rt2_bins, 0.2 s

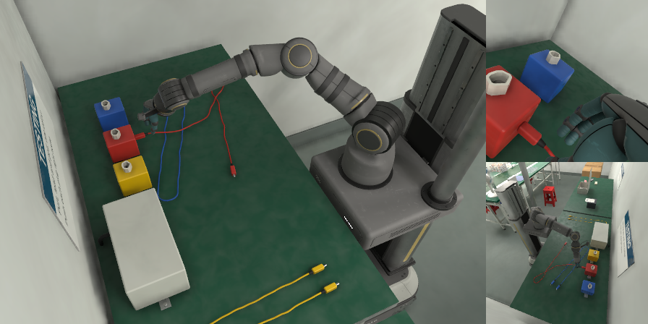R 563 -351 72, 24 2 -97, 6 -100 0, 25, tips 12 20 104, 18 58 105, 3 58 105. Base. Camera 651 544 940, -25 -59 -77, -92 40 -1

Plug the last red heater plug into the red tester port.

0 107 148 133 128 129 168 176 128 128 128 128 128 128 128 128 128 128 128 128
